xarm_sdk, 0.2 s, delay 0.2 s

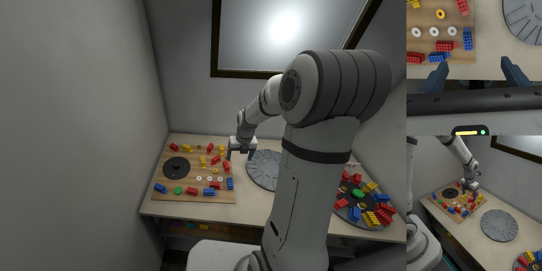R 496 40 232, 0 0 -100, 11 -99 0, 86. Base. Camera 6 159 807, 73 7 -67, 10 -99 0
arm.set_servo_cartesian([496.0, 40.0, 232.0, 179.9, 0.3, 6.5])
arm.set_gripper_position(664)
base.move(0.0, 0.0, 0.0)

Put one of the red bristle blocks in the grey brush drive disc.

arm.set_servo_cartesian([574.9, 72.2, 160.4, 179.8, 0.2, 15.7])
arm.set_gripper_position(285)
base.move(-0.1, 0.0, 0.0)
